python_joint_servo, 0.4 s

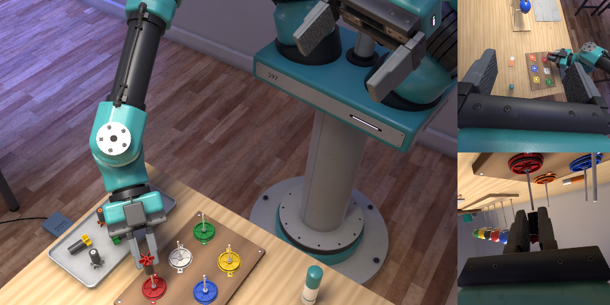R joints -13 61 67 50 28 89, 798 56 90, 40 71 -58, -87 50 0, 15. L joints -8 4 119 -90 8 -107, 617 242 473, 85 -16 -51, -17 -98 3, 94. Camera 1012 425 769, -52 -45 -72, -66 76 0
right.servo_j([-0.235, 1.073, 1.174, 0.868, 0.485, 1.547])
right.gripper.move(0.015)
left.servo_j([-0.146, 0.064, 2.075, -1.569, 0.146, -1.859])
left.gripper.move(0.094)

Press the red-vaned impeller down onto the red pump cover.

right.servo_j([-0.232, 1.080, 1.174, 0.879, 0.483, 1.531])
right.gripper.move(0.000)
